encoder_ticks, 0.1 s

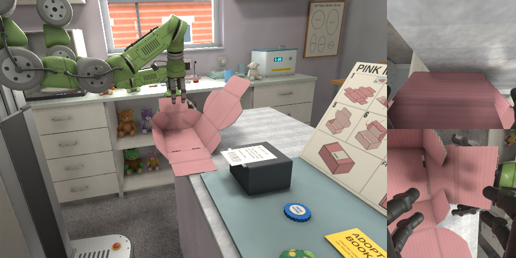R joints -27 7 59 53 73 -139 -5, 502 108 1005, -1 36 -93, -4 93 36, 79, tips 18 -48 147, 18 47 146, -18 47 147, -18 -47 147. L joints 19 -5 53 47 93 -134 -140, 501 170 881, 1 -69 -72, 100 2 0, 126, tips 18 90 137, 18 -88 138, -18 -88 138, -18 88 138. Torso joints 743. Base. Camera 441 -850 1208, 12 93 -35, 99 -14 -5
1744,2127,2714,2653,2881,472,1994,79,18,-48,147,18,47,146,-18,47,147,-18,-47,147,2267,1988,2652,2580,3107,520,451,126,18,90,137,18,-88,138,-18,-88,138,-18,88,138,743,0,0,2048

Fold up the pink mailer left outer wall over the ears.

1760,2110,2759,2619,2865,377,2012,80,18,-48,147,18,48,146,-18,48,147,-18,-48,147,2267,1987,2653,2580,3107,520,451,126,18,102,127,18,-102,128,-18,-102,129,-18,102,129,743,0,0,2048
